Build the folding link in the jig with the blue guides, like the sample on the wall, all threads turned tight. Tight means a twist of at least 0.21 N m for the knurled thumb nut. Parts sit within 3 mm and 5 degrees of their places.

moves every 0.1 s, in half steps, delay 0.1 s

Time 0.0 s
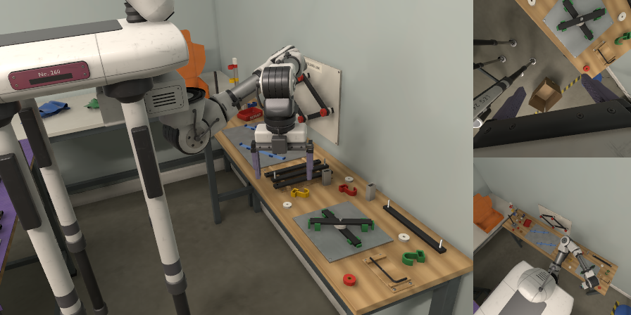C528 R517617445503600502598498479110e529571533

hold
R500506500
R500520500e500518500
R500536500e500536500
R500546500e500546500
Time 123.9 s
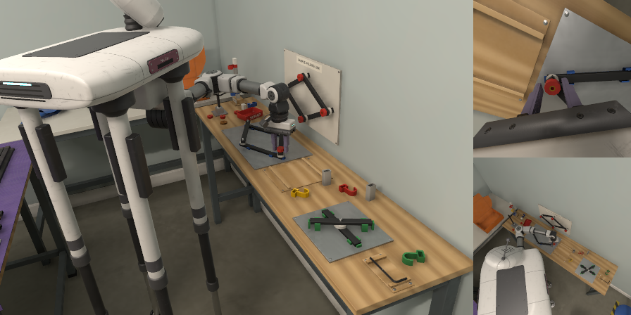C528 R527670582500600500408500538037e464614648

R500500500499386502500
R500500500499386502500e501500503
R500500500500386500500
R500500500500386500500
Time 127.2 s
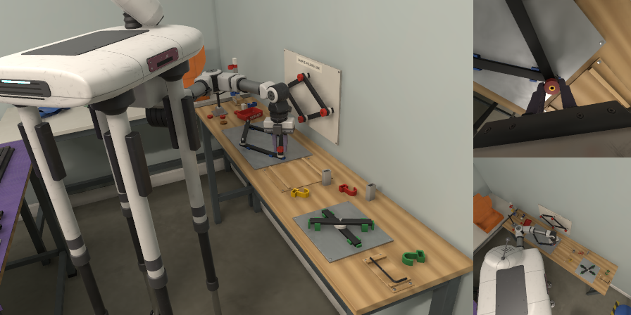C528 R527670582500600500587500451027e464612648

R502502501501614498500
R502502501499614497500
R501502498499616497500
R501502498499616497500
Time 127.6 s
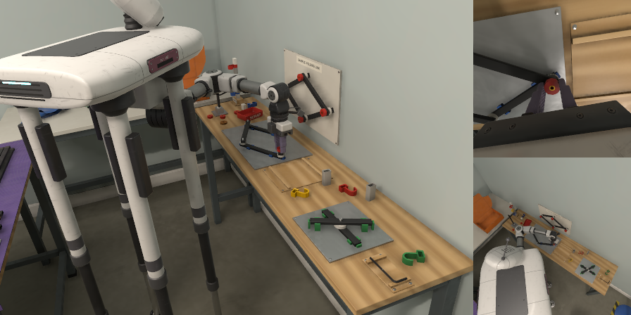C528 R527670582499600500521501402027e464613648

R501502498499616497500
R500502500499614497500
R500502500499614497500
R500502500499616497500e497510501
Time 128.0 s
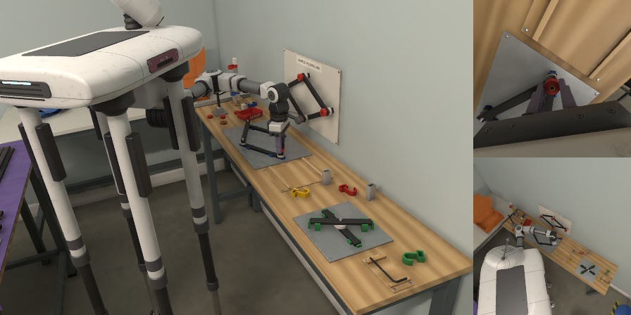C528 R527670582500600501441500419027e464613648

R501502498498616499500
R501502498498614499500
R500502500501614498500
R500502500501616498500
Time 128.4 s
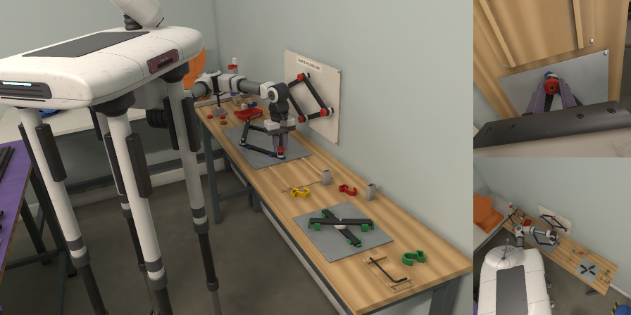C528 R527670582500600500400500491027e464614648

R500502500501616498500
R500502500498614499500
R500502500498614499500
R500502500499616497500e501510503
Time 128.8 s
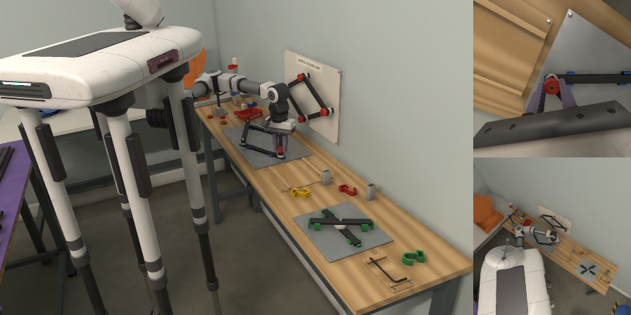C528 R527670582499600500427499568027e464614648

R500502500500616496500
R500502500499616497500
R500502500499614497500
R500502500499614497500
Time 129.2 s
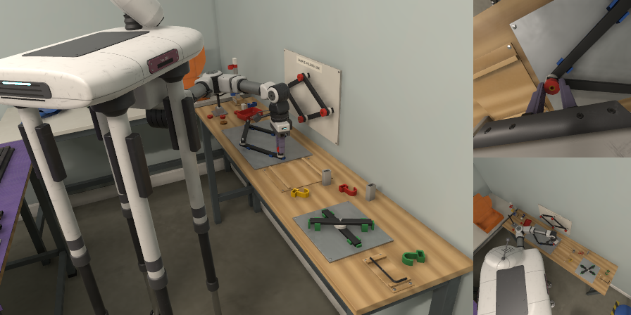C528 R527670582499600500503500600027e464614648

R500502500499608497500
R500502500499568497500
R500502500498526499500
hold
